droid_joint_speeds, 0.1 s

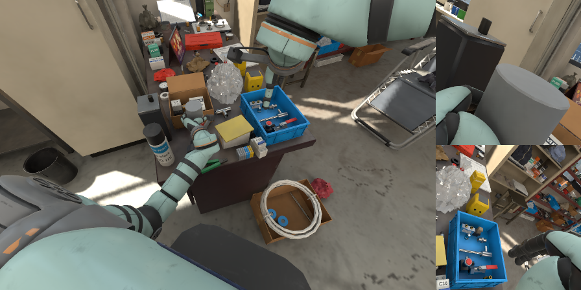R joints 129 29 -102 98 -115 76 -104, 463 65 391, 0 0 -100, 100 0 0, 81, tips 13 -10 103, 18 89 104, 3 90 105. L joints 11 5 -6 92 -41 -73 171, 537 341 139, 93 16 -32, 17 -98 3, 76, tips 13 5 104, 18 -84 105, 4 -83 105. Torso joints 311. Camera 93 32 670, 52 25 -82, 41 -91 -2

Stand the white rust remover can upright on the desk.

[0.00, 0.00, 0.00, 0.00, 0.00, 0.00, 0.00, 0.00, 0.000, 0.000, 0.000, 0.000, 0.000, 0.000, 0.000, 0.000, 0.000, 0.00, 0.00, 0.00, 0.00, 0.00, 0.00, 0.00, 0.01, 0.000, 0.000, 0.000, 0.000, 0.000, 0.000, 0.000, 0.000, 0.000, 0.000]
